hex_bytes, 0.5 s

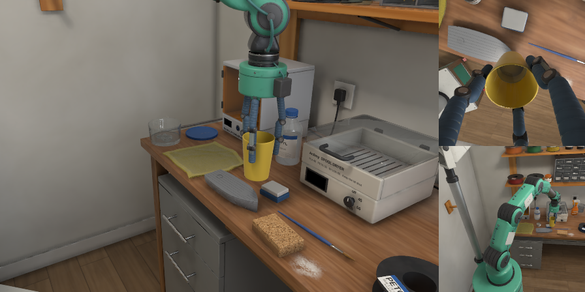R 92 360 785, 0 100 0, 99 0 11, 68. Camera 526, 0 41 91, 100 -1 0

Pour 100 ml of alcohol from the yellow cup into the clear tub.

14EAA380E80A811A267E1
